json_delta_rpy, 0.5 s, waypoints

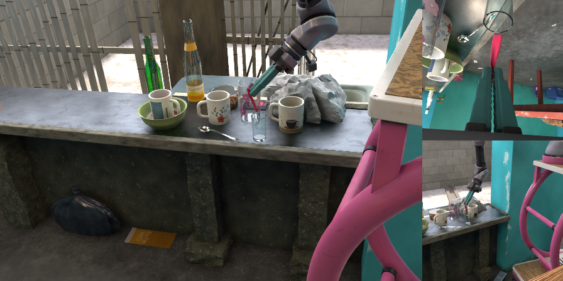R 719 -323 157, 57 42 -70, -61 79 -2, 3. Camera 255 625 654, 47 -71 -52, -86 -50 -9

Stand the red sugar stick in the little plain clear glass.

{"arm": {"position": {"x": -2.0, "y": -2.0, "z": -14.5}, "rotation": {"roll": -0.1, "pitch": 0.0, "yaw": -0.3}, "grip": 0.06}}
